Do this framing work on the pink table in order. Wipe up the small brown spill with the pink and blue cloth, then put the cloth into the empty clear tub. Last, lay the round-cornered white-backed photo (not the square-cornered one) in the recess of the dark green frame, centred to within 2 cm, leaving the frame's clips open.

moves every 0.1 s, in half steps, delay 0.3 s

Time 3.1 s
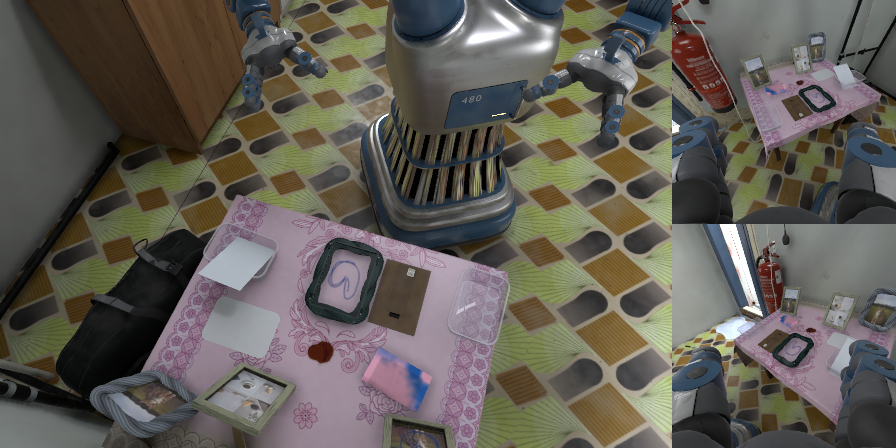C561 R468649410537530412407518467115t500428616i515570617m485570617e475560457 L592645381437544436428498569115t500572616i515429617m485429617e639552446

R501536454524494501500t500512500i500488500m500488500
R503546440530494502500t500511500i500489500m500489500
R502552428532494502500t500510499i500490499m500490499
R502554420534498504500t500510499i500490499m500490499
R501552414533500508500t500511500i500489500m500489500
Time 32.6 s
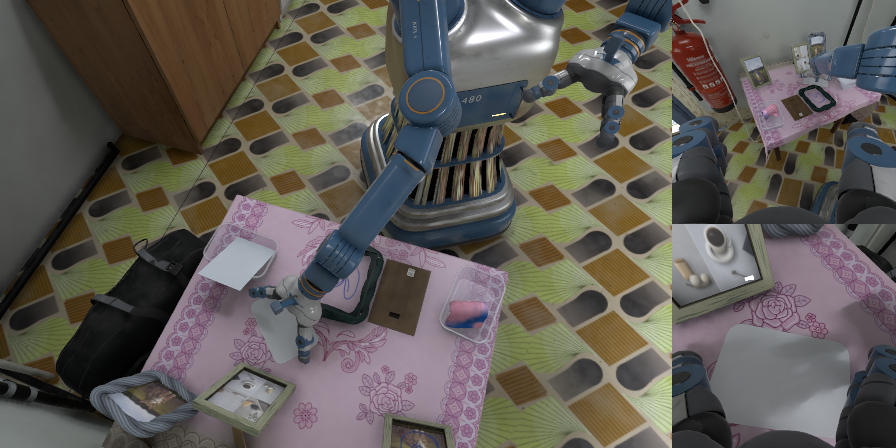C561 R460721315441572464442493581115t500416607i515584609m485581611e534646389 L592646381437544436428498569115t500572616i515429617m485429617e639552446

hold
hold
hold
hold
R500506504496506500500
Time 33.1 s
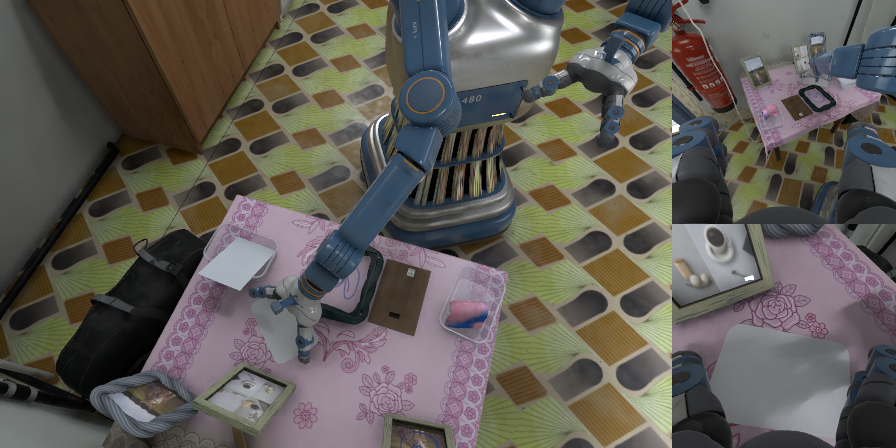C561 R460721315441572464442493581115t500416607i515584609m485581611e534646389 L592646381437544436428498569115t500572616i515429617m485429617e639552446

R500512508494510500500
R500516508494510502500
R500512504496508502500
R502514504m500504497
R500516504498502500500m499504496
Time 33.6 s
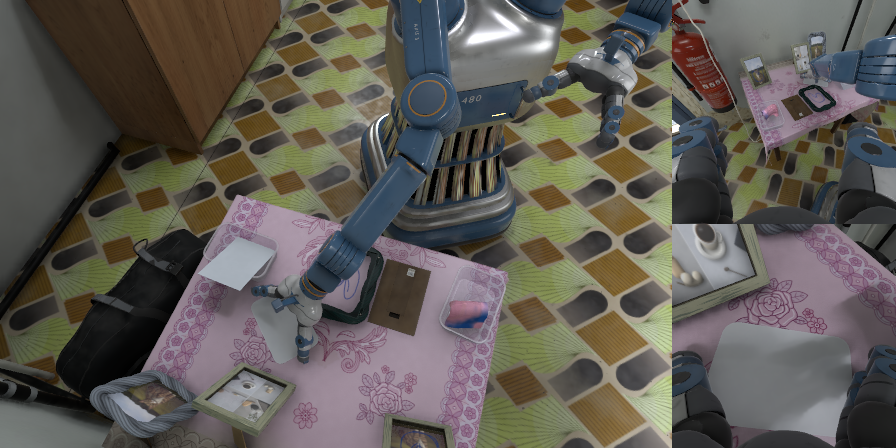C561 R460722316439571465446495584115t500416607i515584609m485581611e535649390 L592646381437544436428498569115t500572616i515429617m485429617e639552446

R500514502m497504496
Rt500502501i500499500m496507493
R498510504t500504503i500497502m496505496
Rt500505504i500496503m496503497
Rt500505504i500496503m496502498
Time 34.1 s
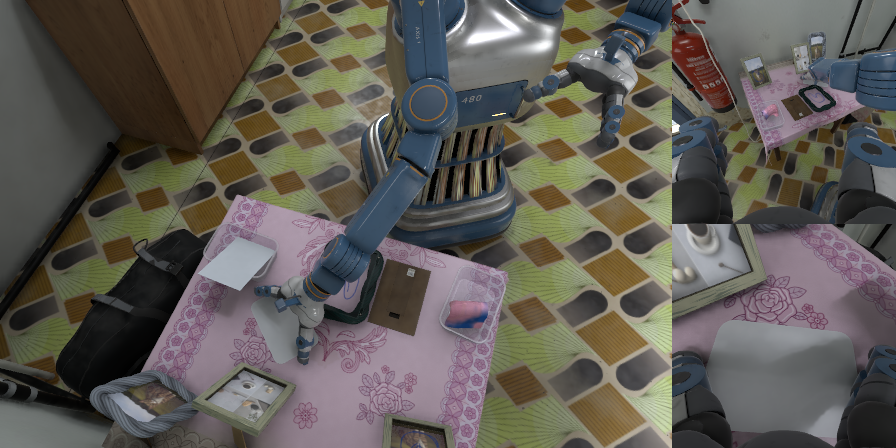C561 R460724316437569466449495586115t500416607i515584609m489584609e535653391 L592646381437544436428498569115t500572616i515429617m485429617e639552446

R498508506t500506504i500496502m496501499
R498506506t500506504i500496502m496500500
R498504506500504498500t500507505i500496502m496498501
R498504508t500507505
R500504508t500507505i500497502m496498502
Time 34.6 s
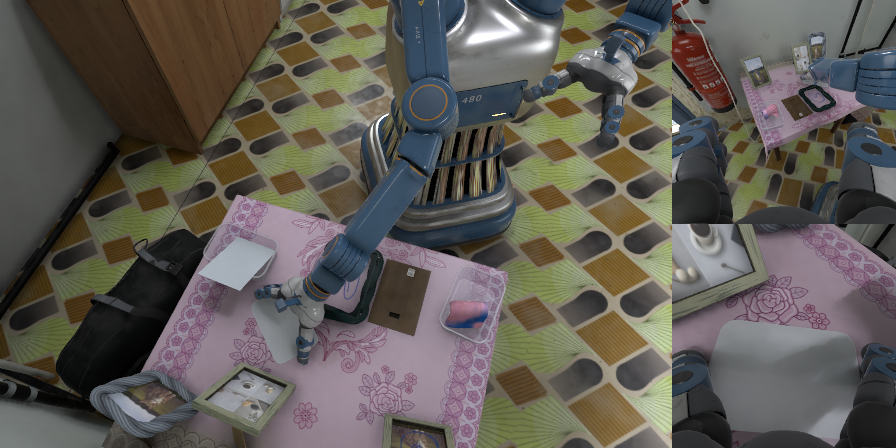C561 R460724316437569465448496585115t500418609i515578613m489585608e535652391 L592646381437544436428498569115t500572616i515429617m485429617e639552446

R500504508t500507504m496497502
R500502508t500511506i500493504m496493505
hold
R502504506
R502504506t500508504m497494504
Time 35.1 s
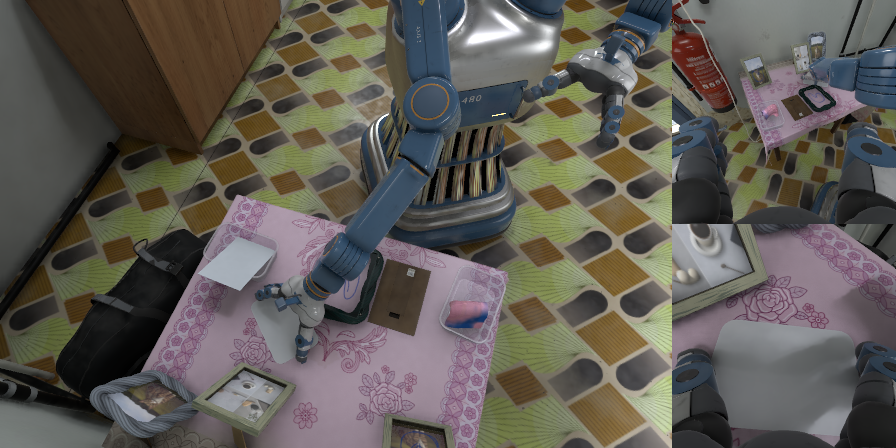C561 R460724317437570465448497586115t500421611i515574615m488584609e536652391 L592646381437544436428498569115t500572616i515429617m485429617e639552446

R502504506
hold
R500504504t500509505i500496502m497491506
Rm497492505
hold
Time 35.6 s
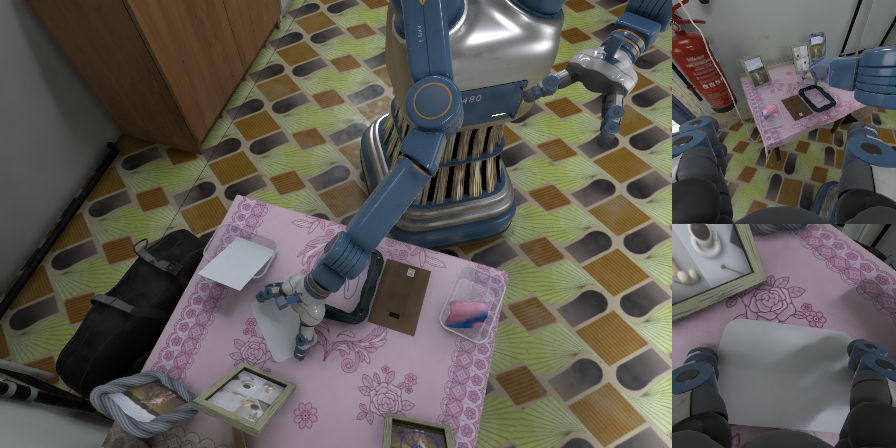C561 R461723317437570465449497586115t500427614i515569618m488582610e537651391 L592646381437544436428498569115t500572616i515429617m485429617e639552446

hold
hold
R498504504504500500500
R498502504504498502500t500504502
Ri500501500
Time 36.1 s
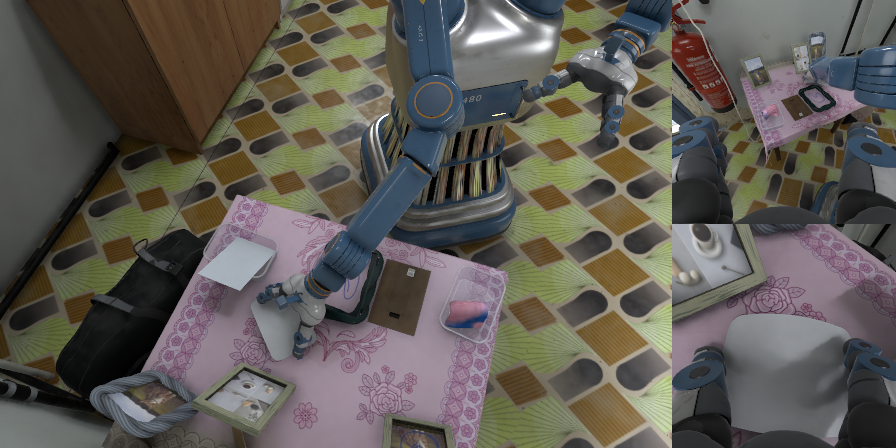C561 R461723317437570465449497586115t500430617i516565620m487579612e537651391 L592646381437544436428498569115t500572616i515429617m485429617e639552446

R500504504t500503501m499497502
R500504504502500500500
hold
Rm499497502
hold
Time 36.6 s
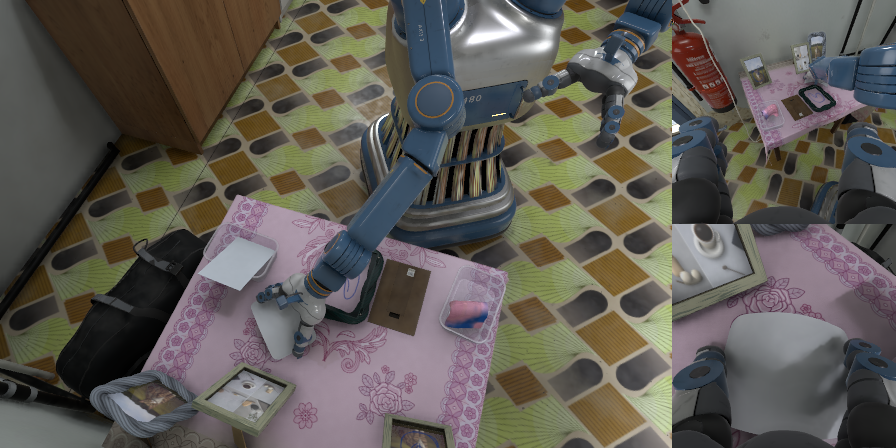C561 R461722317437570466448495585115t500432617i516566620m486577614e538650391 L592646381437544436428498569115t500572616i515429617m485429617e639552446

Ri500499499
R510504507502498500500
R523504511502496500500t500503501m499496502
R531504512502496500500i500500499
R531504512502496500500t500503500e534492504
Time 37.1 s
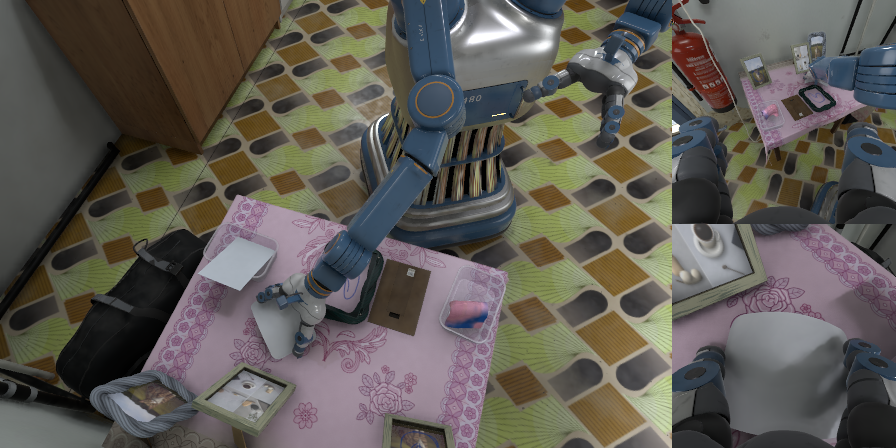C561 R461722317437570466448495585115t500432617i516566620m486577614e538650391 L592646381437544436428498569115t500572616i515429617m485429617e639552446

R529506512502494498500e530490502
R527506511e524488501
R519506509502498500500t500502500i500499500m499497501
hold
Rt500501500m498498501
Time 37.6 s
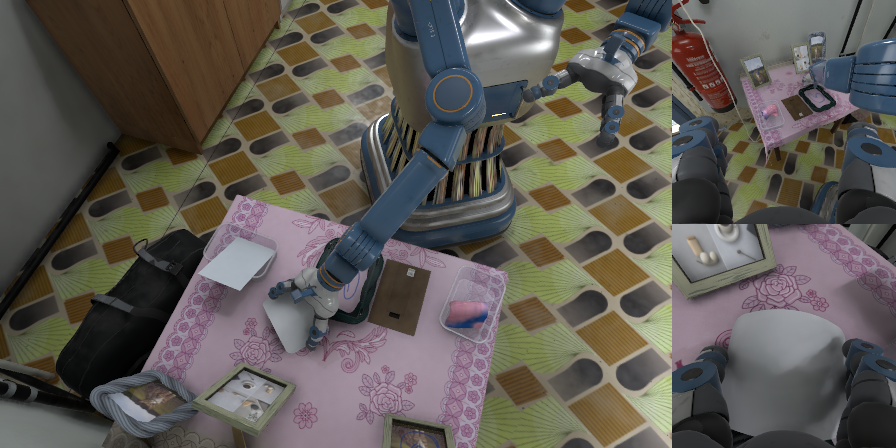C561 R468722320439570463445496583112t500434617i516564619m487574615e546647391 L592646381437544436428498569115t500572616i515429617m485429617e639552446

Ri500501500
R502502502t500499500m498499501
R502484502t500495498i500506498m498502499
R502466502502498500500t500487494i500513494m498506496
R502458500500494498500t500483491i500517491m499509494
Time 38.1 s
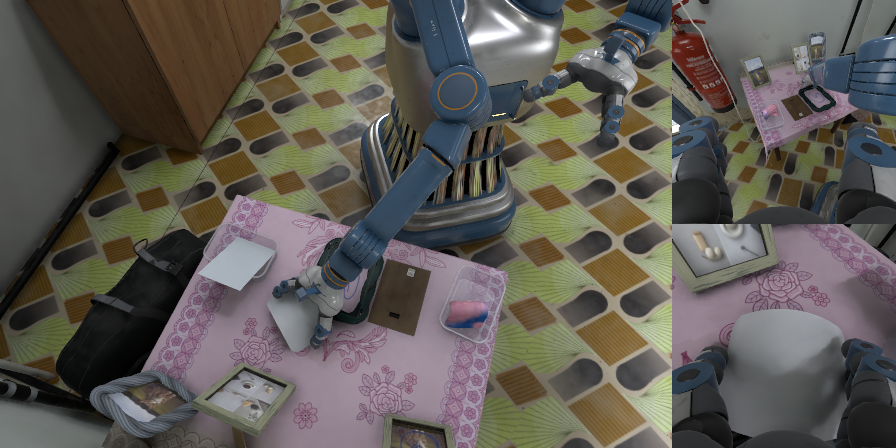C561 R470722321439569463444496583112t500435617i516564619m487574615e548646391 L592646381437544436428498569115t500572616i515429617m485429617e639552446

R502466500500488498500t500486492i500515492
R506482498500482496500
R510496499500476496500m500503498
R514496495498472496500e371396493
R517492487496466494500e366426507
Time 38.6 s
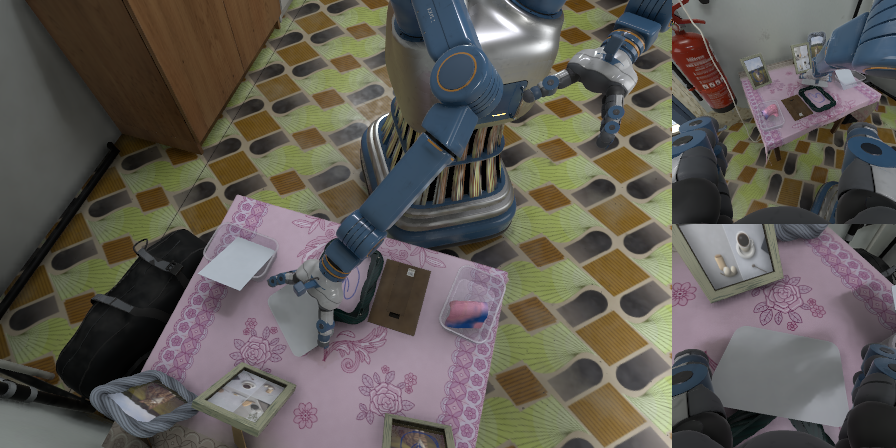C561 R470715321442570459439496579115t500418609i515581611m485581611e547633388 L592646381437544436428498569115t500572616i515429617m485429617e639552446

R519496485496464492500e379452519
R517496487496464492500
R518500491496464492500
R518500493496464492500
R516502493498466492500
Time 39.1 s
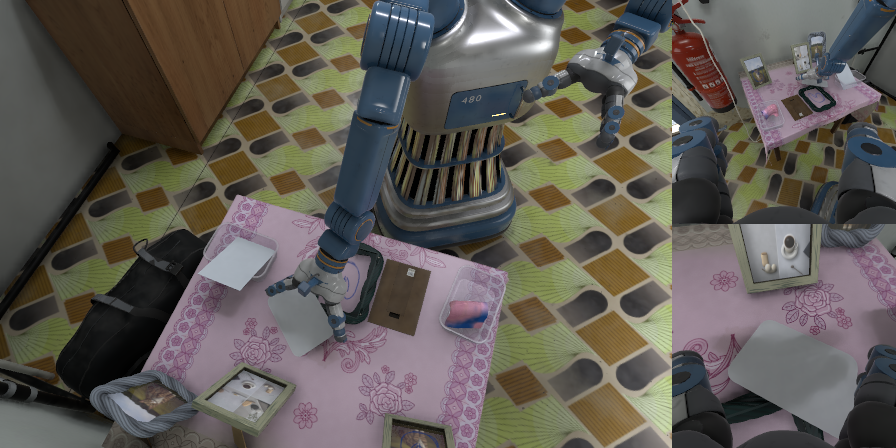C561 R474714318460571443419501558115t500416607i515583609m485583609e517611387 L592646381437544436428498569115t500572616i515429617m485429617e639552446

R516504493498466492500
R514504495498464492500
R514504495498464492500
R516504495498466492500
R516506495500464492500
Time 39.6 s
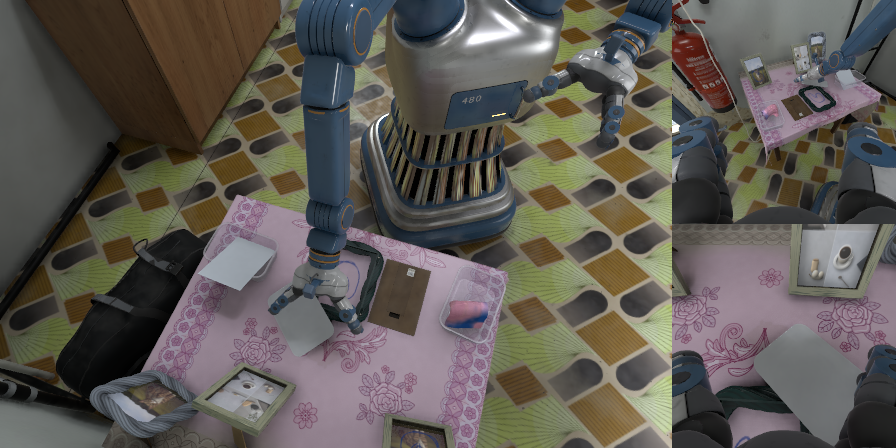C561 R479713315485570431404508528115t500416607i515583609m485583609e494609395 L592646381437544436428498569115t500572616i515429617m485429617e639552446

R516508497500464492500
R514506497498466492500
R516504495498466494500
R512502493498466494500
R512502493498466492500
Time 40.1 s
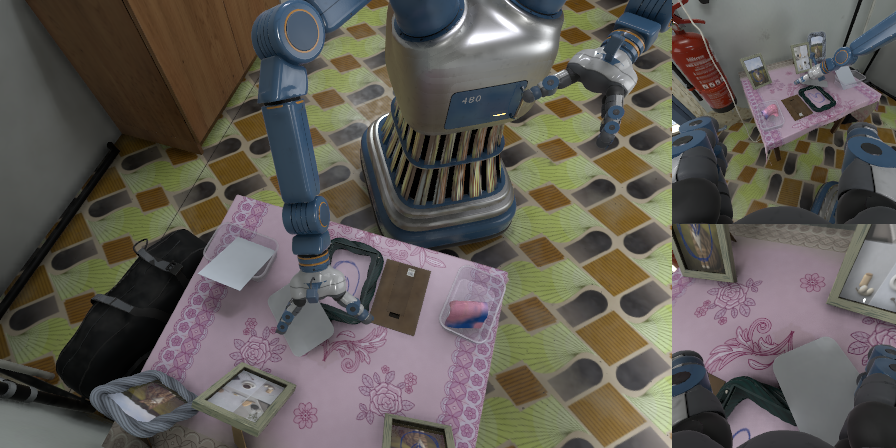C561 R483712313513568428401514495115t500416607i515583609m485583609e474620407 L592646381437544436428498569115t500572616i515429617m485429617e639552446

R514500493498468492500
R514500493498474494500
R512500495498480496500
R508500498498488496500
hold
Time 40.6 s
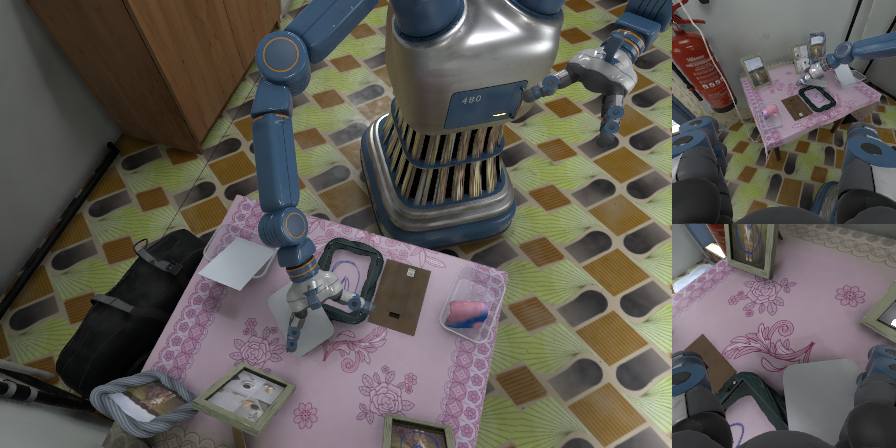C561 R486712311538566435408518465115t500416607i515583609m485583609e468644417 L592646381437544436428498569115t500572616i515429617m485429617e639552446

R502498500
R502498500
hold
R500506498
R498518496
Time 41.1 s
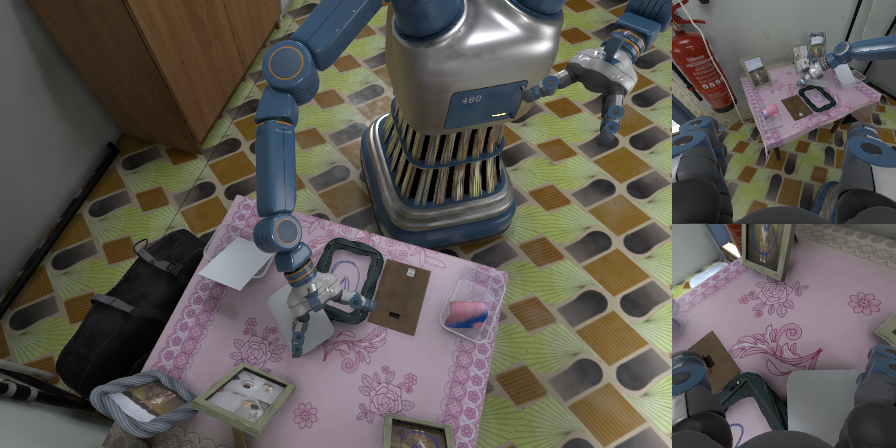C561 R487713310544564437411519458115t500416607i515583609m485583609e471649416 L592646381437544436428498569115t500572616i515429617m485429617e639552446

R498522496
R498518496
R500516498
R500514500
R500508500
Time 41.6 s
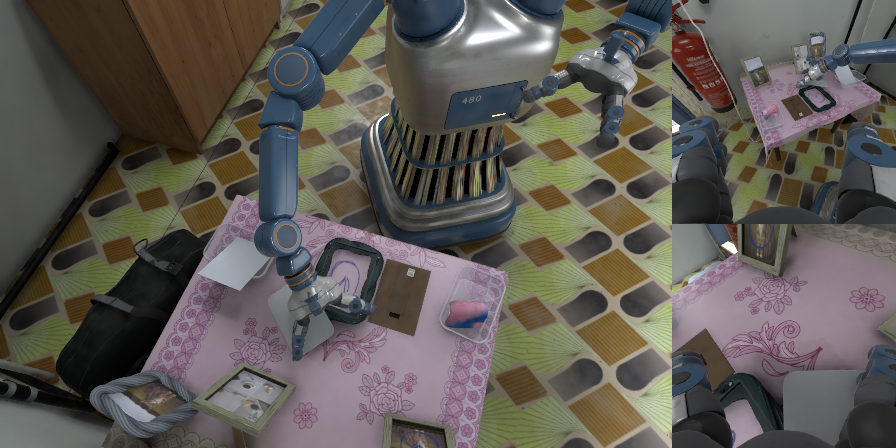C561 R487716309544564437411520458115t500416607i515583609m485583609e474651415 L592646381437544436428498569115t500572616i515429617m485429617e639552446

hold
hold
R500504502
Rm498500500
R504502498500506500500e498506506
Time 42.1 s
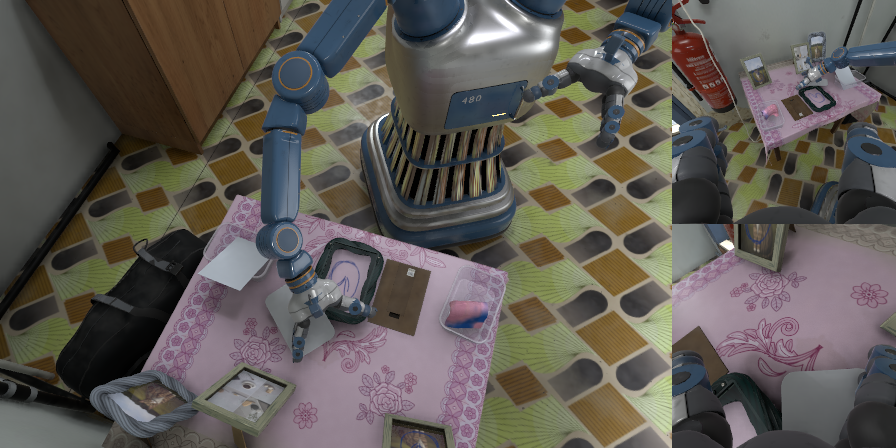C561 R487718309543564437411519458115t500416607i515583609m486584609e476653414 L592646381437544436428498569115t500572616i515429617m485429617e639552446

R508502496500516500500m497499500
R510500493502524498500
R510500491502528498500m497499501
R511502489500530498500m497499501
R511502489500530498500m497499501
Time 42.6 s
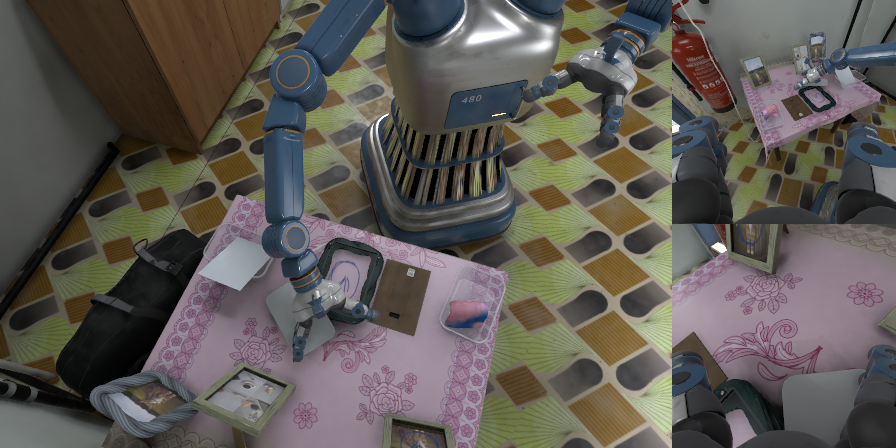C561 R488719308537564433408518466115t500416607i515583609m486584608e474653415 L592646381437544436428498569115t500572616i515429617m485429617e639552446

R509502487502530498500m496498502
R507504488502530498500m496497502
R503502488500530498500
R501502490500526498500
R500502492502518498500m496496503
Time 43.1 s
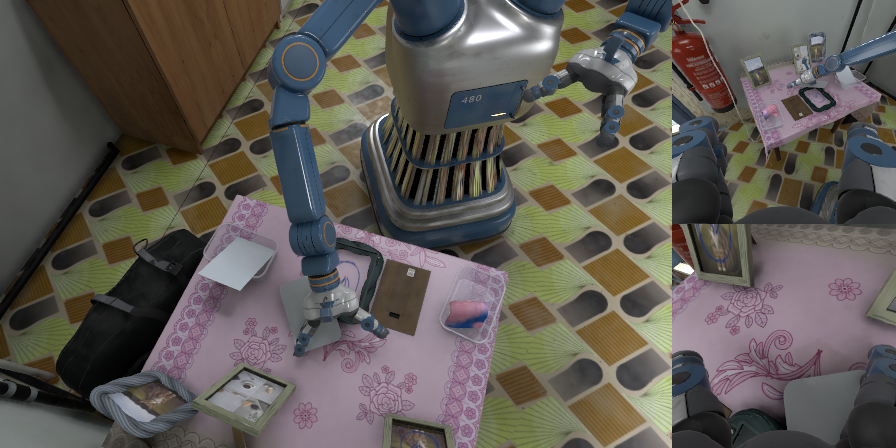C561 R490718305518564426402518492115t500416607i515583609m486585608e475640409 L592646381437544436428498569115t500572616i515429617m485429617e639552446

R502502496m496497502
R502502500
hold
hold
R508506498500508496500
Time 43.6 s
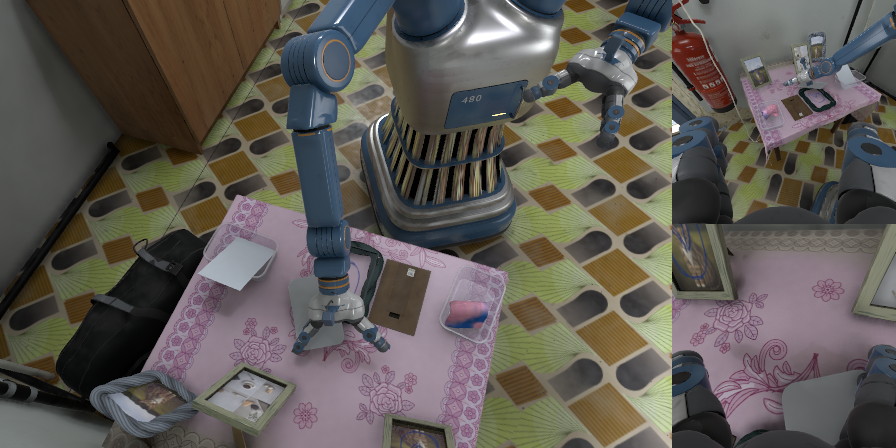C561 R490718303506564424402518508115t500416607i515583609m485583609e486628398 L592646381437544436428498569115t500572616i515429617m485429617e639552446

R510508493500522496500
R511508487502532498500
R507506482502536498500
R503506476502538498500
R501506474500538498500
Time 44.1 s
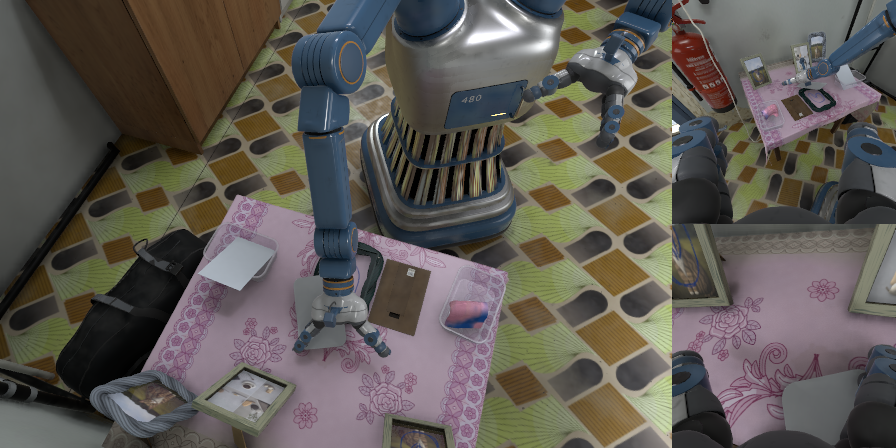C561 R491718301498564423403518518115t500416607i515583609m486583609e491626395 L592646381437544436428498569115t500572616i515429617m485429617e639552446

R500506472500536498500
R497508474500532498500
R505504476500522496500m496496503
R511502485
R510504495498502496500
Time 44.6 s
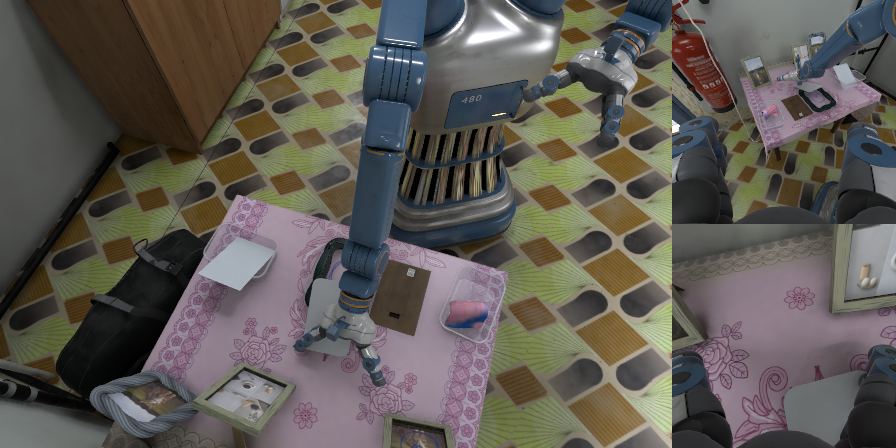C561 R490718295474564428413517547115t500416607i515583609m485584608e517628387 L592646381437544436428498569115t500572616i515429617m485429617e639552446

R504506500
hold
R504508500500500498500
hold
Rm498497503
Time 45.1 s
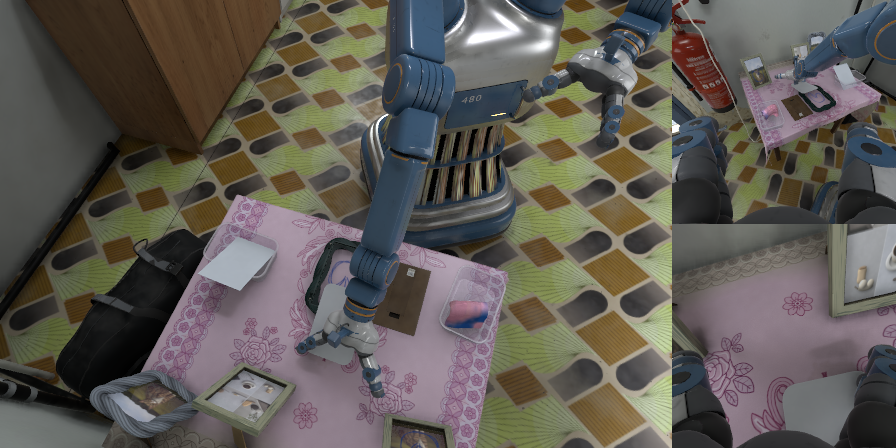C561 R490718292467564431419518555115t500416607i515583609m483583609e527634386 L592646381437544436428498569115t500572616i515429617m485429617e639552446

R500508502
R494508508500498498500m499497502
R491510511500496498500
R491508511m499498500
R494508508500496496500m498500499
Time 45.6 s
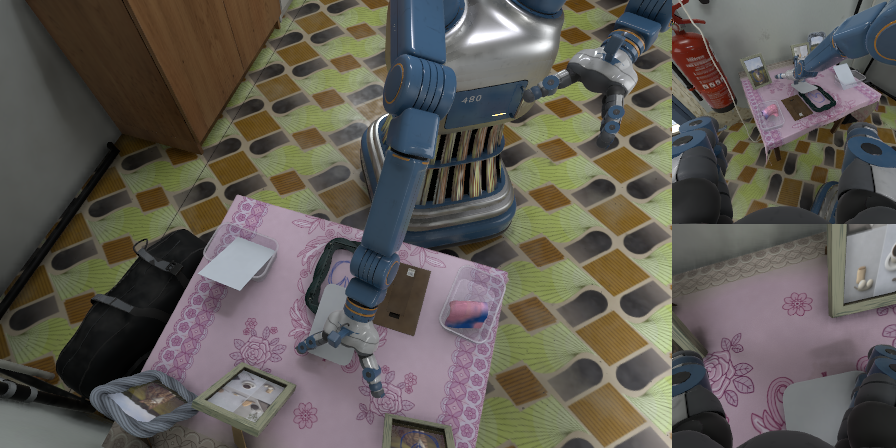C561 R490718292467564431419518555115t500416607i515583609m484583610e527634386 L592646381437544436428498569115t500572616i515429617m485429617e639552446

Rm498503496
Rm498507494
Rm497505493
Rm497505492
Rm497503493
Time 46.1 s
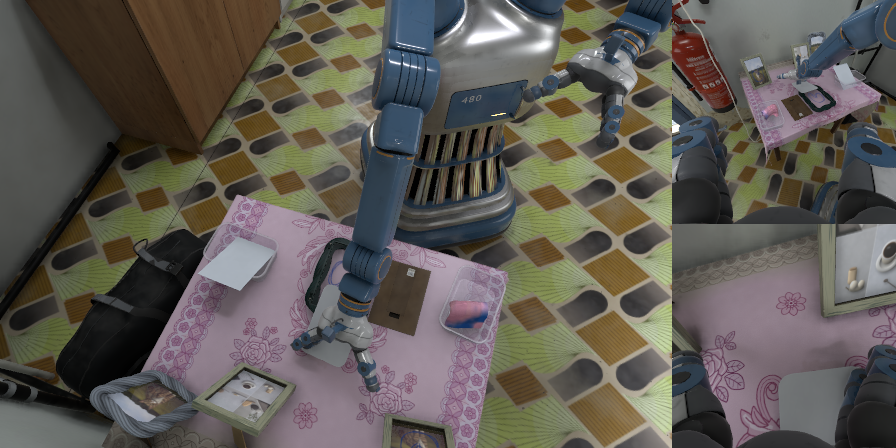C561 R488718294469564430417519553115t500416607i515583609m486579613e521630386 L592646381437544436428498569115t500572616i515429617m485429617e639552446

Rm497503494
Rm497504495
Rm496505495
Rm496507495
Rm496508495
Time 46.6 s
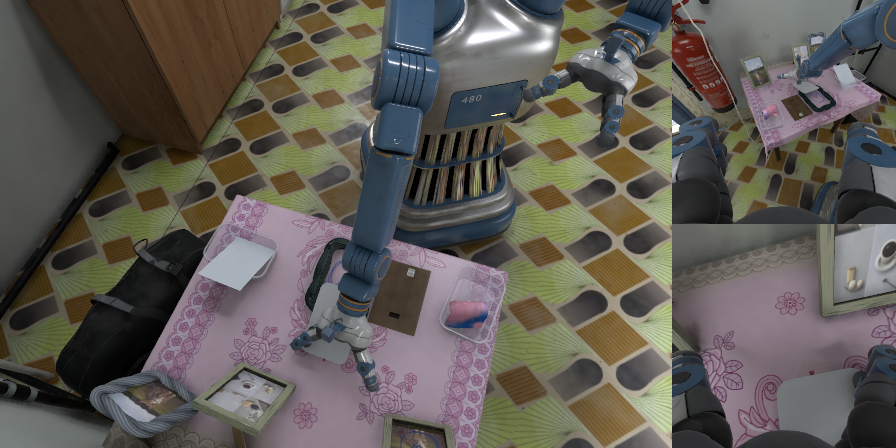C561 R487718294469564430417518553115t500416607i515583609m486578610e521630386 L592646381437544436428498569115t500572616i515429617m485429617e639552446

Rm496508495
Rm496509495
Rm497509494
hold
R502506502
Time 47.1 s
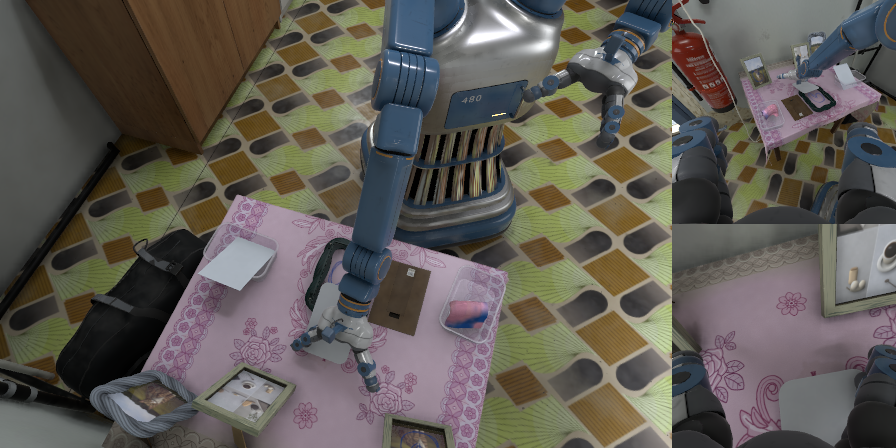C561 R488718294469564430417518553115t500416607i515583609m485581609e521631386 L592646381437544436428498569115t500572616i515429617m485429617e639552446

Rm498503498
R502494502
R502474502m498501500
R510458507502498498500m499498502
R523456521504496498500m502495504
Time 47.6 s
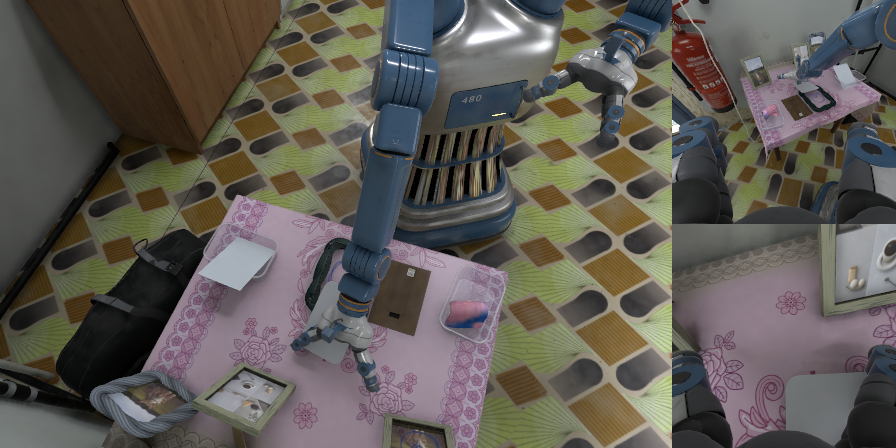C561 R487718294469564430417519553115t500416607i515583609m484588605e521631386 L592646381437544436428498569115t500572616i515429617m485429617e639552446

R540464540508492498500m502495504
R557474559510490497500m502496503
R566482568512490495500
R568486570512488495500
R557494561510490495500
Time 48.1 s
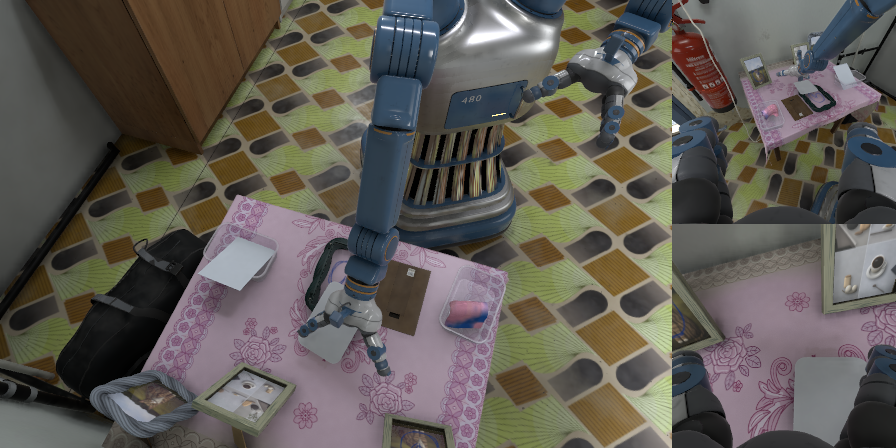C561 R494708301473567431416518550115t500416607i515583609m484585608e520615387 L592646381437544436428498569115t500572616i515429617m485429617e639552446

R543506544508492498500
R526520527506496498500
R511530511
R502530504
R500526500
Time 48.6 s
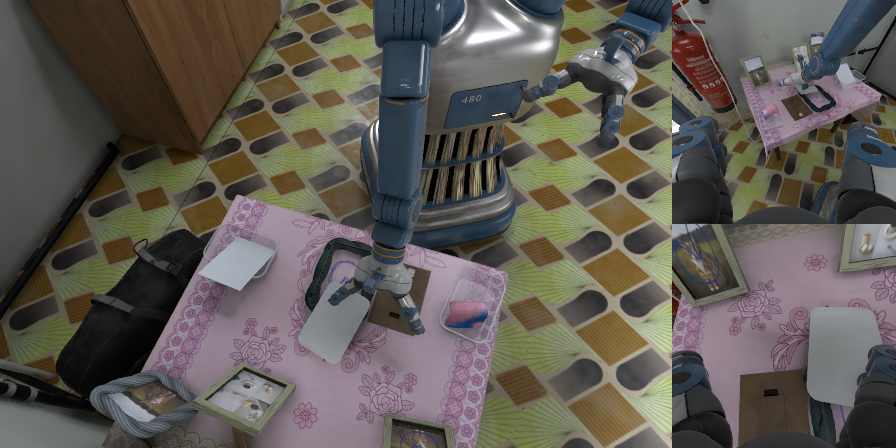C561 R509707316481574435412517544115t500416607i515583609m485583609e521599389 L592646381437544436428498569115t500572616i515429617m485429617e639552446

R500522500
R498520500
R498514500
hold
hold
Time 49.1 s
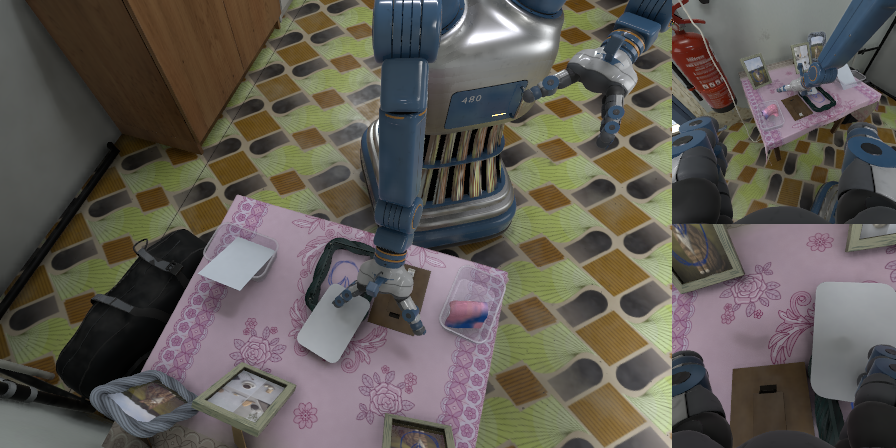C561 R510715317482574436412517545115t500416607i515583609m485583609e520605388 L592646381437544436428498569115t500572616i515429617m485429617e639552446

hold
R503502518500494500500
R506504534500488500500
R508502542500484498500
R508502544500484498500m498499501
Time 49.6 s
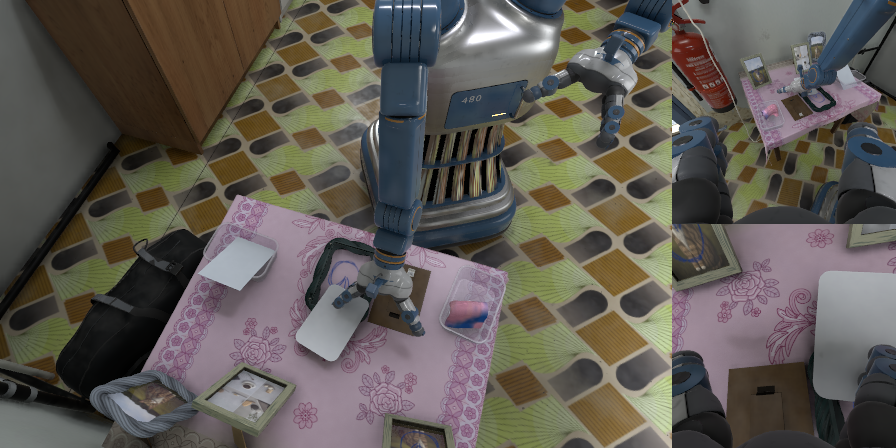C561 R510716317482575436412516544115t500416607i515583609m486584609e520607388 L592646381437544436428498569115t500572616i515429617m485429617e639552446

R509502546500486498500e472486510
R509502546500486498500m497499501
R507502546500484498500
R506500544500484498500m496499501
R506502542498488498500
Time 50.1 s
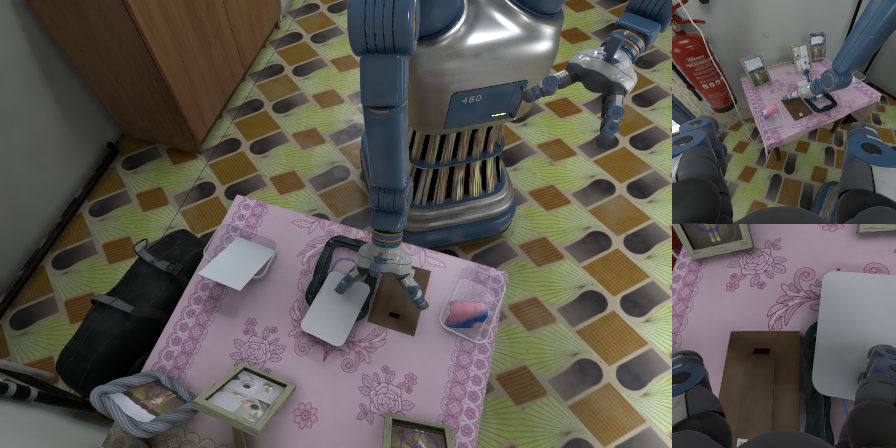C561 R512716329491575434406516531115t500416607i515583609m486584609e512603390 L592646381437544436428498569115t500572616i515429617m485429617e639552446

R506502536498492498500
R503502522
hold
Rm497498501
hold
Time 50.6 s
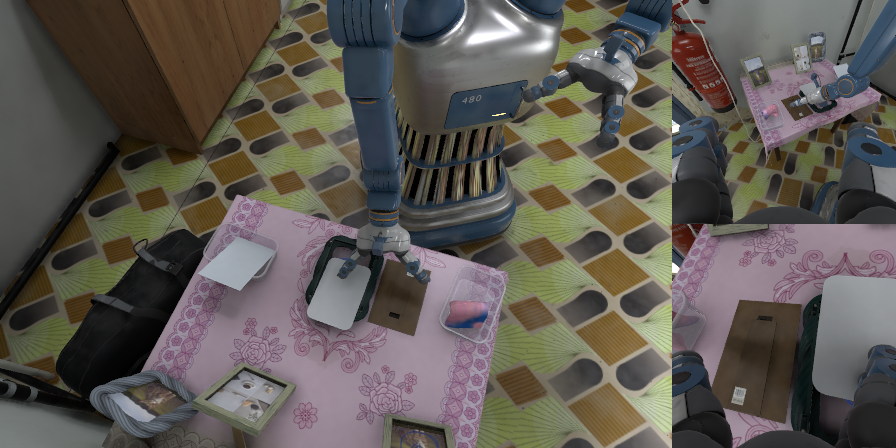C561 R513716339498574433404516521115t500416607i515583609m485584609e506601392 L592646381437544436428498569115t500572616i515429617m485429617e639552446

R502502504m496498500
R503502512500496498500
R505502520500490498500
R505502524500490498500m497498501
R505502524500492498500
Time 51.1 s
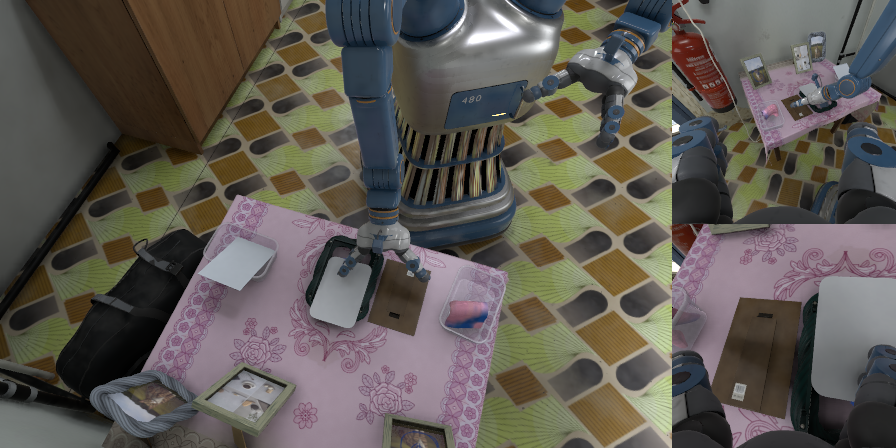C561 R513716340498574433403516520115t500416607i515583609m485584609e506600392 L592646381437544436428498569115t500572616i515429617m485429617e639552446

R507502524500492498500
R507502524
R507502524
R507502524
R507502522m498498502
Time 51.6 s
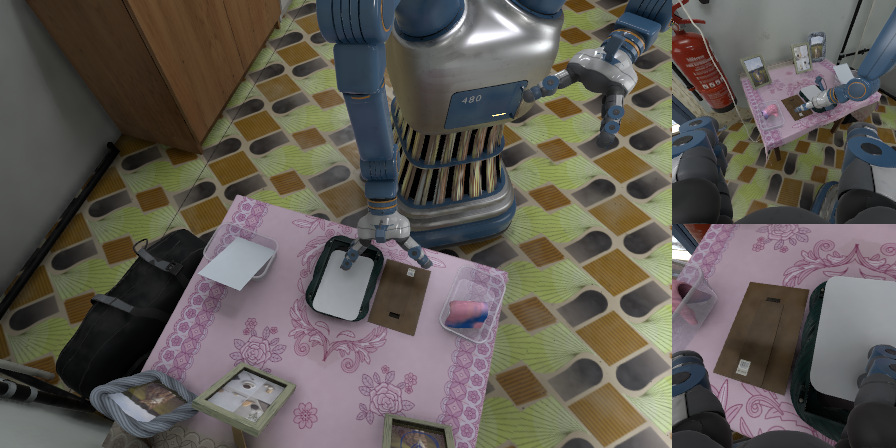C561 R515716346504574433402516511115t500416607i515583609m484583608e503600394 L592646381437544436428498569115t500572616i515429617m485429617e639552446

R505502520
R503502514502500498500
hold
R500502502500500498500
hold
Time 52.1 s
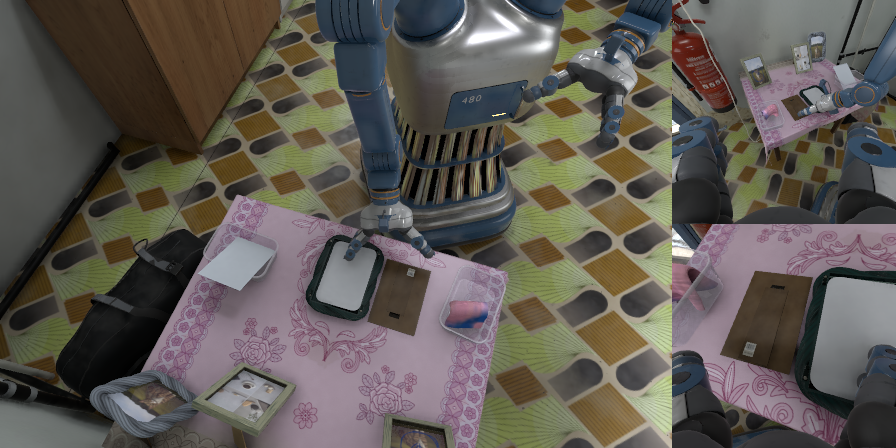C561 R517716351504574433402516511115t500416607i515583609m485583609e502599394 L592646381437544436428498569115t500572616i515429617m485429617e639552446

hold
R496502498500506498500
R492502496500510498500m498499502
hold
hold
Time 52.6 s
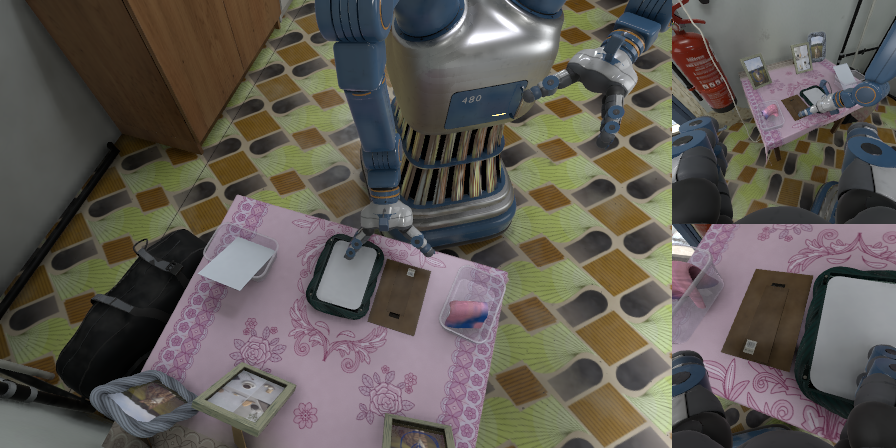C561 R517716352504574433402516511115t500416607i515583609m485583609e502599394 L592646381437544436428498569115t500572616i515429617m485429617e639552446

hold
R498482500m498499500
R496460500m498501499e499460514
R486434509500498500500m500501499e493438526
R475420521500496502500m502502498e484422541
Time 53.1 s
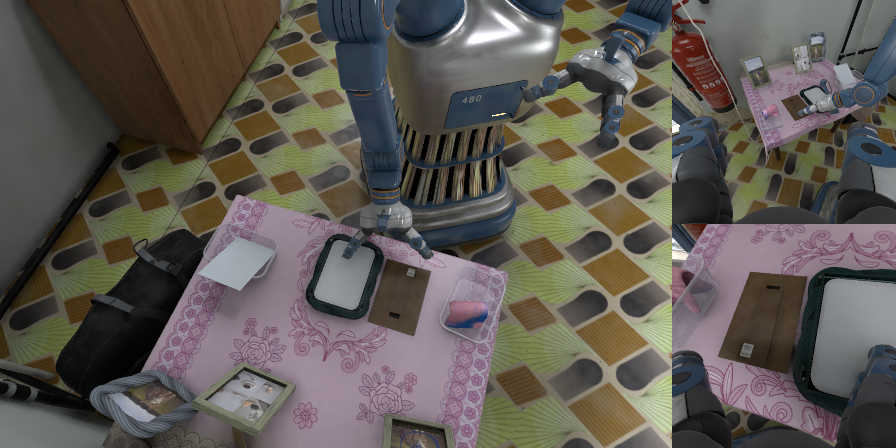C561 R516715351502575433402516515115t500416607i515583609m484583610e503599394 L592646381437544436428498569115t500572616i515429617m485429617e639552446

R462418532498496504500
R454424539500494506500m501503497
R452426539500492506500
R456432537500494504500
R466448530500496504500
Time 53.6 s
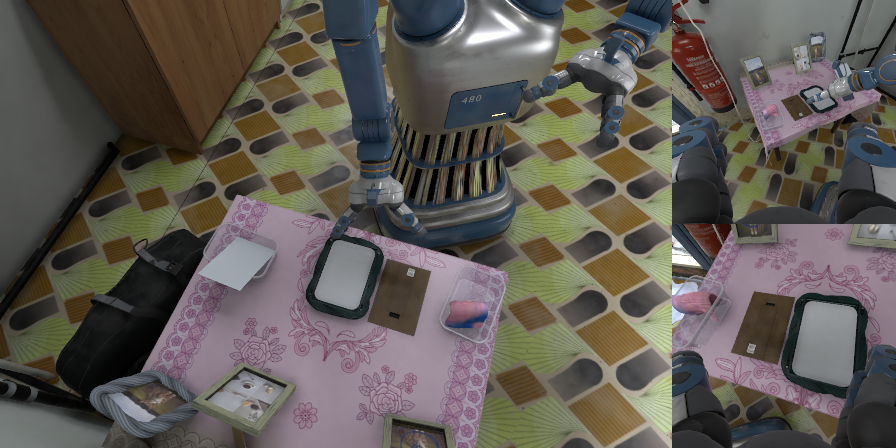C561 R509697357502574433402514512115t500416607i515583609m485581612e500582402 L592646381437544436428498569115t500572616i515429617m485429617e639552446

R477464519500496504500
R488482509
R496494502
hold
hold
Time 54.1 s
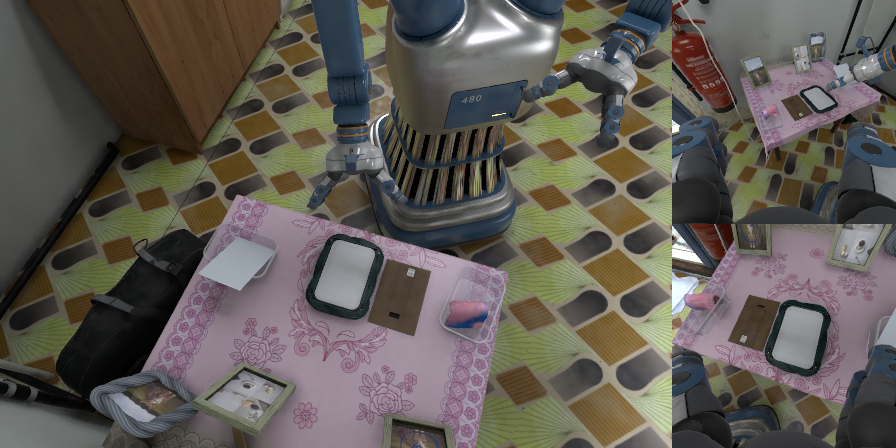C561 R500682364502575433401510507115t500416607i515583609m485581612e494567418 L592646381437544436428498569115t500572616i515429617m485429617e639552446

hold
hold
hold
hold
hold
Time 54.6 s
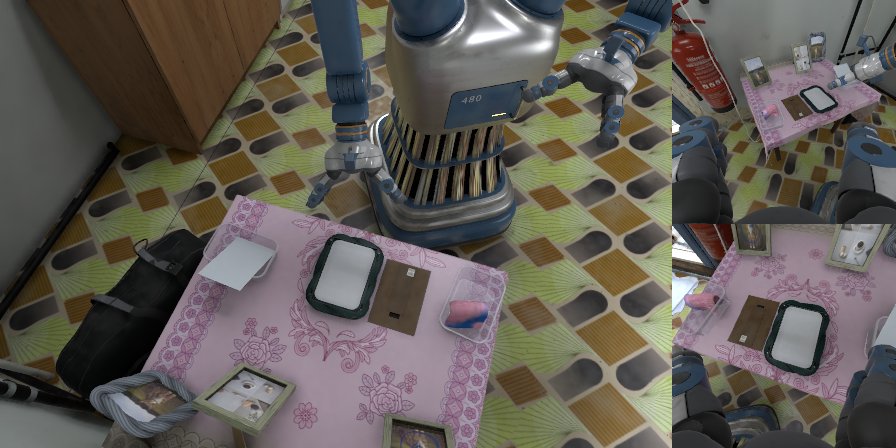C561 R500682364502575433401510507115t500416607i515583609m485581612e494566419 L592646381437544436428498569115t500572616i515429617m485429617e639552446

hold
hold
hold
hold
hold
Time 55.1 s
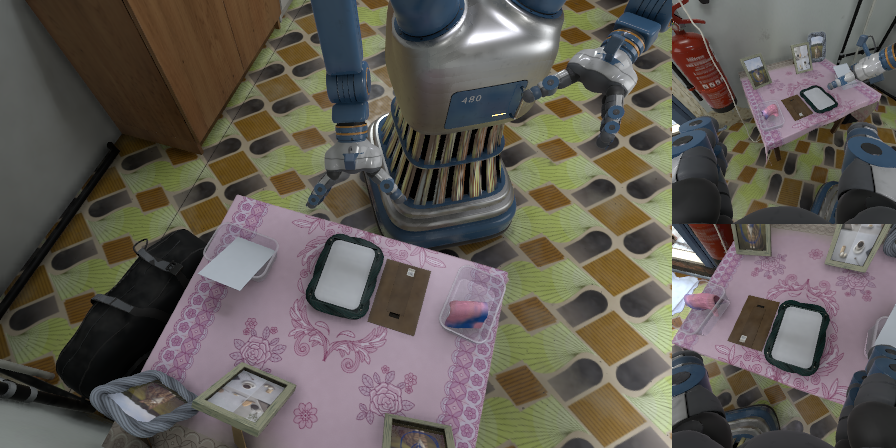C561 R500682364502575433401510507115t500416607i515583609m485581612e494566419 L592646381437544436428498569115t500572616i515429617m485429617e639552446

hold
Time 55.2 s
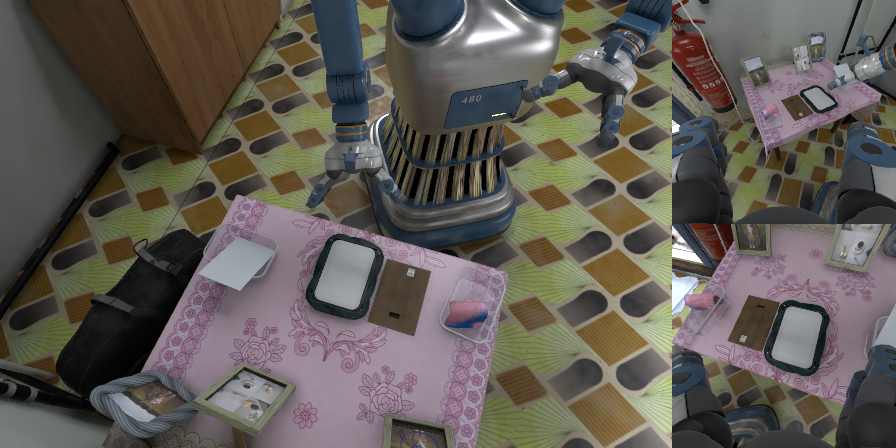C561 R500682364502575433401510507115t500416607i515583609m485581612e494566419 L592646381437544436428498569115t500572616i515429617m485429617e639552446

hold
hold
hold
hold
hold
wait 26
done
